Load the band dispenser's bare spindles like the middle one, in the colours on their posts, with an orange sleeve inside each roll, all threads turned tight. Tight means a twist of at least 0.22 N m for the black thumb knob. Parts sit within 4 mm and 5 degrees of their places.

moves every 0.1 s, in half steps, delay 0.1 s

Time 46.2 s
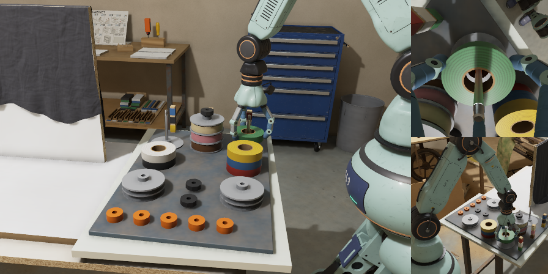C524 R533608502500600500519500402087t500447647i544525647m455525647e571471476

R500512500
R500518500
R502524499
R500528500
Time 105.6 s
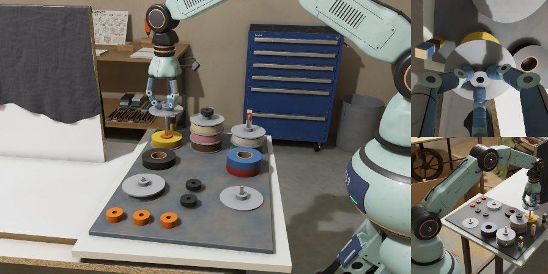C524 R471590511500600500463500407021t500483646i517510646m483510646e546498480

R500510500
R500510500t500509496i486495494m513492493
R500512500
R500508500
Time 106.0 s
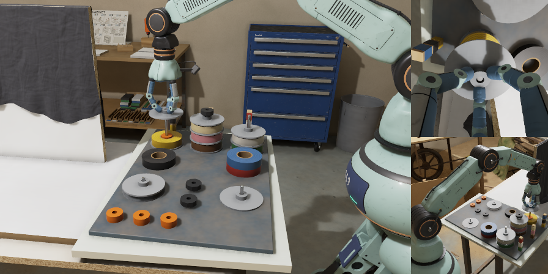C524 R471593511500600500463500407021t500483646i516510646m483509646e546499480

R500504500
Ri488493494m515493493
hold
hold
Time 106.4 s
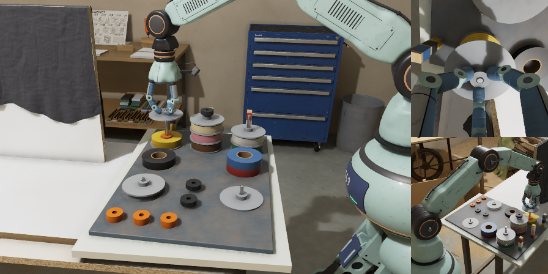C524 R471593511500600500463500407021t500483646i516510646m482509646e546499480

R500506500
R500518500
R500534500
R500548500
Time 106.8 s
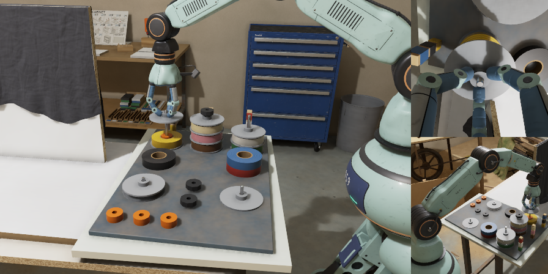C524 R471599511500600500463500407021t500483646i516510646m483509646e545501480

R500556500
R500554500
R500540500
R500526500t500507497i491495496m512495495
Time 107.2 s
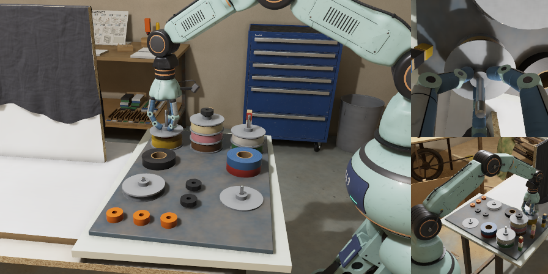C524 R471609511500600500463500407021t500483646i516510646m483509646e542506481

R502512499t500502499i497498499m504498498
R502506499t500499500i501501500m499500500
Rt500497500i502502500m497501500
Rt500495500i504502500m496502500
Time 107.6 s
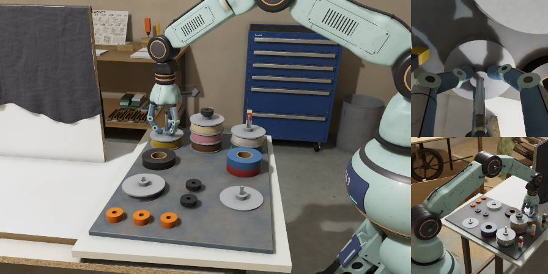C524 R471610511500600500463500407026t500480646i518511646m480510647e542507481

Rt500492500i506503500m495504500
Rt500494500i504502500m497503500
hold
R500498500t500496500i503501500m497502500
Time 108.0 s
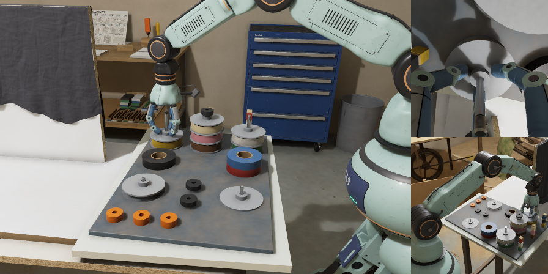C524 R471610511500600500463500407037t500474646i523514646m477513647e542507481

R498488501i503501500
R498472501
R500448500
R502422499
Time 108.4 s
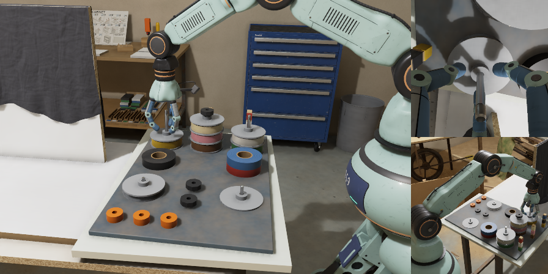C524 R471604511500600500463500407042t500470646i525514646m474515647e543504481

R501410496
R497406486
R491430461
R485460431
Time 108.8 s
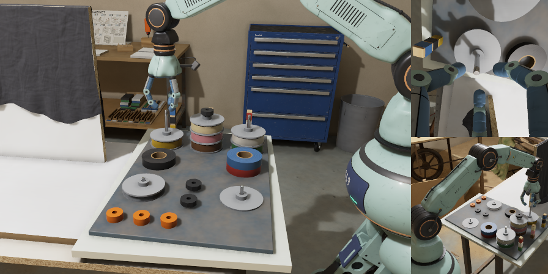C524 R470585507500600500463500407043t500470646i525515646m474515647e547495477

R480492403
R478512387
R478528381
R478530379
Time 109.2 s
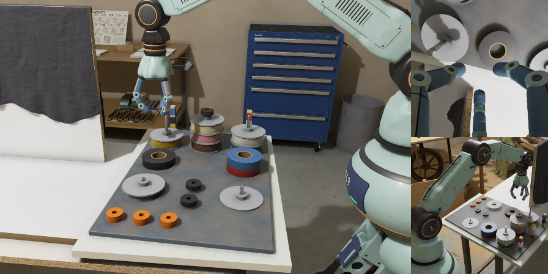C524 R465588481500600500463500407043t500470646i525515646m474515647e545494467

R476532381
R477530383
R478530381
R478532381
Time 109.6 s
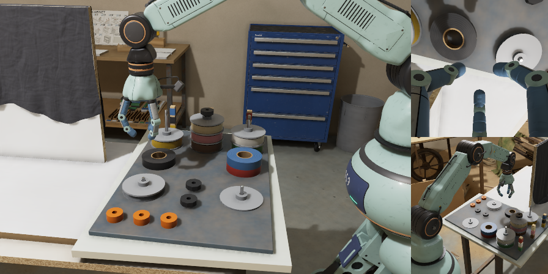C524 R461593459500600500463500407043t500470646i525515646m474515647e541498455

R476530381
R477530383
R478530385
R477532383
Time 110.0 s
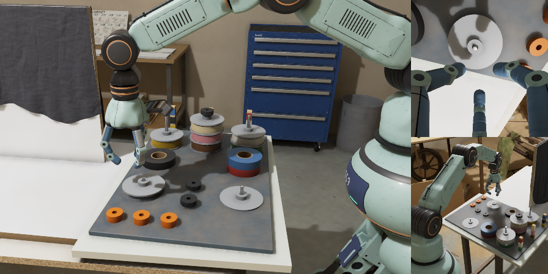C524 R456600433500600500463500407043t500470646i525515646m474515647e536507442

R480530399
R484526417
R490524444
R494522475
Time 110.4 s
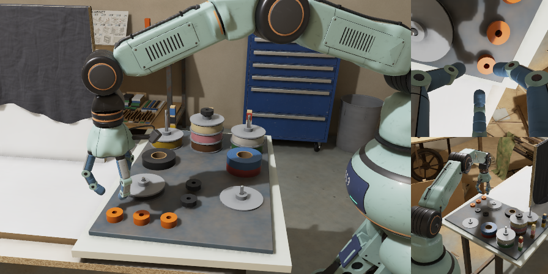C524 R452606415500600500463500407043t500470646i525515646m474515647e533519433

R497512492
R499504498
hold
hold
R501510502
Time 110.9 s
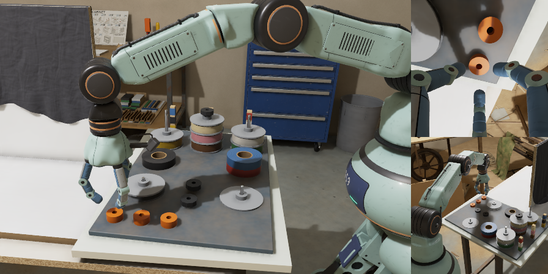C524 R452608413500600500463500407043t500470646i525515646m474515647e533521432

R501522502
R501536502
R498544501t500504500i496498500m505497500
R500538500
